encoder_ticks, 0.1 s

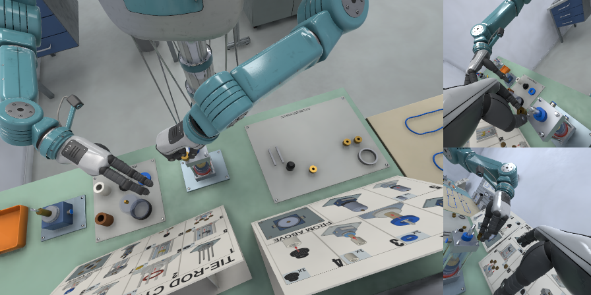R joints 43 18 -46 68 91 -46 -49, 524 -1 203, 4 47 -88, 44 78 44, 96, tips 15 -12 123, 21 106 124, 4 106 125. L joints 43 29 -50 88 70 -67 -37, 459 95 182, -1 0 -100, -25 97 0, 4, tips 15 -35 124, 15 -63 125, 7 -44 63. Torso joints 508. Base. Camera 658 256 669, -42 -15 -90, -14 99 -10
2532,2249,1522,2827,3079,1528,1489,96,15,-12,123,21,106,124,4,106,125,2538,2377,1474,3045,2847,1287,1623,4,15,-35,124,15,-63,125,7,-44,63,508,0,0,2048

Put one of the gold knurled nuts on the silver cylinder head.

2532,2248,1522,2827,3079,1528,1489,96,15,-12,123,21,106,124,4,106,125,2535,2374,1472,3039,2843,1292,1618,0,16,-48,119,17,-48,121,7,-44,63,508,0,0,2048
